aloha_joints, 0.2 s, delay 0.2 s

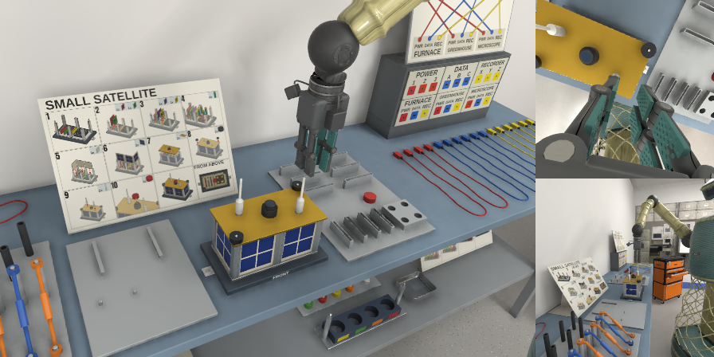R joints 142 22 32 117 -49 -49 76, 643 -110 1044, 0 1 -100, -39 -92 -1, 26. Torso joints 657. Camera 333 580 1518, 42 -70 -57, -82 -56 9
[2.480, 0.385, 0.559, 2.036, -0.859, -0.856, 1.324, 0.23, 0.657]

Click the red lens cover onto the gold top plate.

[2.558, 0.546, 0.454, 2.105, -0.937, -0.891, 1.202, 0.42, 0.657]
